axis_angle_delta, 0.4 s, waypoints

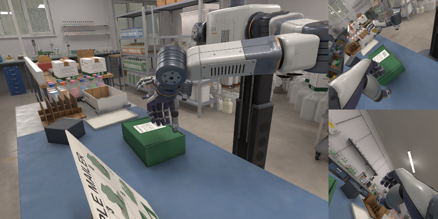R 468 -147 170, 85 -29 -43, 47 6 88, 36, tips 14 22 125, 21 72 126, 4 72 125, -13 73 121, -27 75 109. L 505 244 168, -10 0 -99, 3 100 0, 48, tips 15 -15 124, 21 -78 125, 4 -78 125, -12 -78 122, -28 -80 109. Base. Camera 743 761 428, -37 -86 -35, -91 41 -5

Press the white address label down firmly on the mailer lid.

done
